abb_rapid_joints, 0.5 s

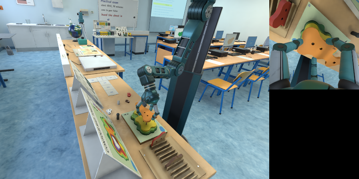R joints 22 13 89 40 -98 100, 454 -73 921, -1 0 -100, -41 -91 1, 75, tips 0 -44 152, 40 23 152, -40 23 152. Torso joints 823. Base. Camera 1022 147 1407, -76 -43 -49, -53 85 7
MoveAbsJ [21.6,12.7,89.2,40.1,-97.9,99.7], vmax, fine, tool0;
g_MoveTo 75.1;
Set_thumb [0.0,-44.1,152.4];
Set_index [40.5,23.4,152.3];
Set_middle [-40.5,23.4,152.1];
Set_torso [822.9];
Set_base [0.0,0.0,0.0];

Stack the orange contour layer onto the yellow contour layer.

MoveAbsJ [21.6,12.9,78.0,39.6,-89.3,92.6], vmax, fine, tool0;
g_MoveTo 60.0;
Set_thumb [0.0,-38.2,151.2];
Set_index [26.7,17.5,150.2];
Set_middle [-28.3,22.3,150.2];
